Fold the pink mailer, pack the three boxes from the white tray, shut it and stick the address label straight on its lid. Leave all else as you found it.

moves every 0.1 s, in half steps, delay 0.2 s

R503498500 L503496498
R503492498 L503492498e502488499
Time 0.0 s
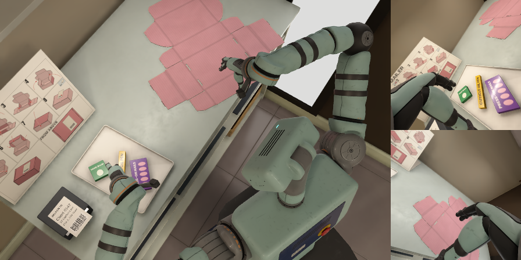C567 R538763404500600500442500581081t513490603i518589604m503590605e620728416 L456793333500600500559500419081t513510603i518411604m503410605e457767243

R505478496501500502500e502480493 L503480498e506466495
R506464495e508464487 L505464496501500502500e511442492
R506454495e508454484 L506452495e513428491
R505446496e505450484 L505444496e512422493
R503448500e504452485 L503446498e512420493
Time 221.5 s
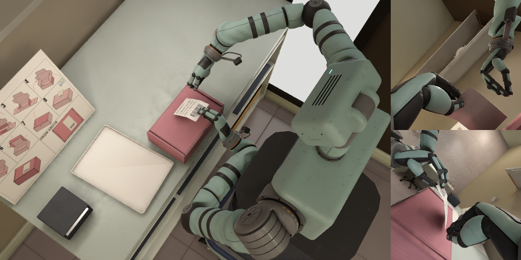C567 R511805420472592472438461432000t512534604i518541605m503541604e605753458 L517799393420521557517598488000t513462603i518453604m503453605e512799306

Rt500503499 L498498494
hold
hold
hold
R487498478t501503499 L493506505
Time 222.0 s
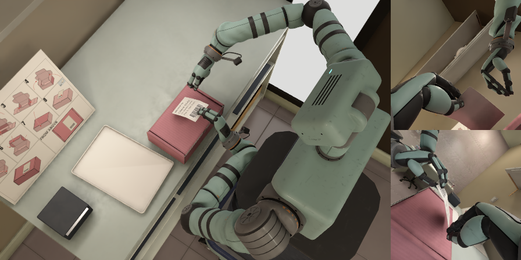C567 R511805421472592472438461432000t512534604i518541605m503541604e605753458 L516799393420520557517598488000t513462603i518453604m503453605e512799306

R472500456 L488514511501500502500
R463502443503500500500 L491518509502500503500
R459500438 L498522501
R466502448 L505524494501500502500e508502504
R478504464 L510524490
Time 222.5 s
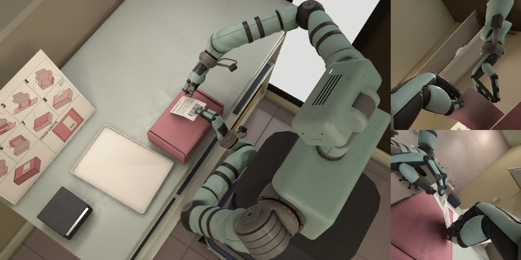C567 R506806413472592472438461432000t512534604i518541605m503541604e598754456 L515802395420519557515598489000t513462603i518453604m503453605e512799307

R489508481 L510520490501500502500
R499516491e491510494 L510516493
R503524498e495516493
R502528499e500522493
R499524498 L500498497
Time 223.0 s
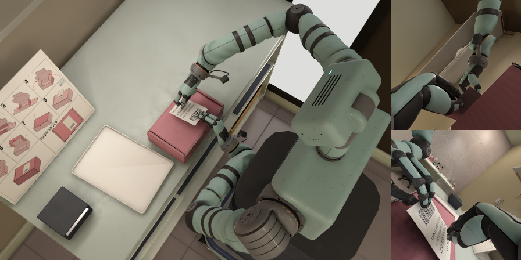C567 R500809405472592473438461432000t512534604i518541605m503541604e591756454 L517809394420517557514599490000t513462603i518453604m503453605e515801307

R500518497 Lt500496498i499505498
R500516497t501505498i500496498m501498499 Lt500499499i500502499m500501499
Rt501507497i500493497m501496499 Lt500501500i500499500m500499500
Li500498500m500498500
Lt500501500i500497500m500498500
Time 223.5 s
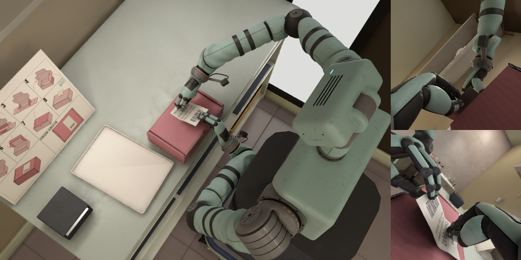C567 R500813405472592473438461432000t512539602i519542605m503542605e591759453 L517809394420517557514599490000t513463603i518453604m503453605e515801308

Lt500503500i500497500m500497500
Ri498495498 Lt500508500i500495500m500495500
Rt502507498 Lt500511501i500496501
Lt500512502i500498501
Ri498494497 Lt500510502m500499501
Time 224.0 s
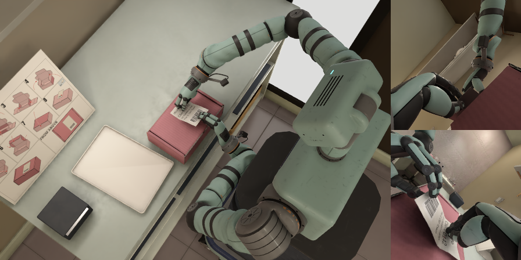C567 R500813405472592473438461432000t512538602i519540605m504542605e591759453 L517809394420517557514599490007t513468603i518448604m503448605e515801308

Lt500508501
L501498494495500493500
Rt502507498i499493497 L504498492491500487500
L509496491489500484500
L510496490487500482500
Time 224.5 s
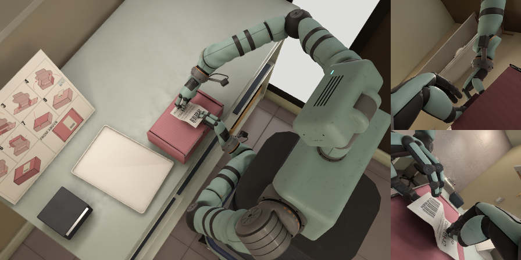C567 R500813405472592473438461432000t512539602i518541605m504542605e591759452 L517809393420521557517598487018t513477605i518447605m503446606e515801306

Rm500496498 L514494488487500482500t499502500
L520494483487500482500t499500500e502504489
L528492481489500484500t499499499
L523494481490500485500t500496500
L519496485492500489500t500496500
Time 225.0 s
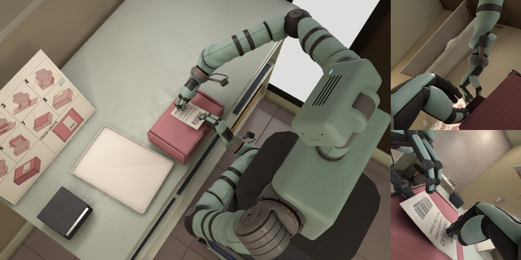C567 R500813405472592473438461432000t511540602i519539605m503542605e591759453 L521809390425541553533591476021t513480605i518447605m503446606e515802303

L515496487493500490500
L510496493
hold
hold
hold
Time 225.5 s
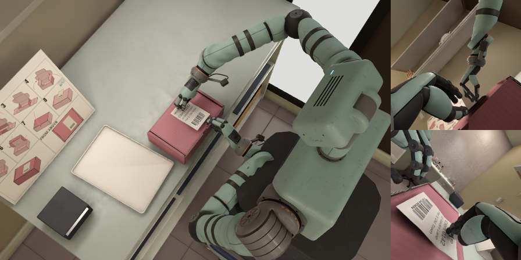C567 R500813405472592473438461432000t511540602i519539604m503542605e591760452 L525809387429550550541587471017t513476605i518447605m503446606e517803301

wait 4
R500498497 L491496477498506497500t500505500i500495500m500495500
R504486495 L481492452497512495500t500510500i500489500m500489500
R519482482 L477488436495516493500t500515500i500484500m500486500e436470443
R535484470i498496498 L473486426494518492500t500517500i500483500m500483500e425456438
R537492469t503506497 L469484424493520493500t500518500i500482500m500483500e418440435
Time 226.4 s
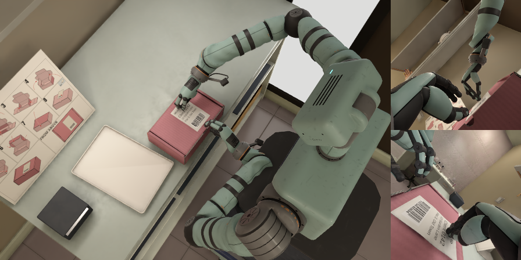C567 R501812405472592473438461432000t511539603i518539604m503542605e592757454 L523808381434553553541585466030t513482605i518439605m503439606e509800293

R528502478t503506497 L462484429493522493500t500516500i500483500m500482500e413422439
R516512489t504508497i500495498 L453486443490524492500t500515498m500485499e407398450
R508516494t504509497i500495498 L442486455486526490500i500493498e406372463
R505510497t503506499i500497499m500497499 L428482467482532488500
Rt502499501i500501501m500499500 L417478475476536487500i500497499
